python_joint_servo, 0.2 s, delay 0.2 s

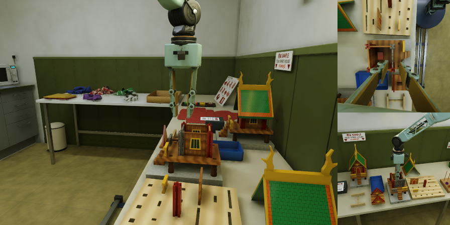R joints 44 33 101 1 46 -36, 577 -530 244, 1 1 -100, 15 99 1, 40. Torso joints 147. Camera -219 -596 427, 96 14 -23, 15 -99 0
arm.servo_j([0.774, 0.575, 1.763, 0.015, 0.801, -0.633])
arm.gripper.move(0.040)
torso.move(0.147)

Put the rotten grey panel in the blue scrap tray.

arm.servo_j([0.790, 0.581, 1.790, -0.002, 0.777, -0.770])
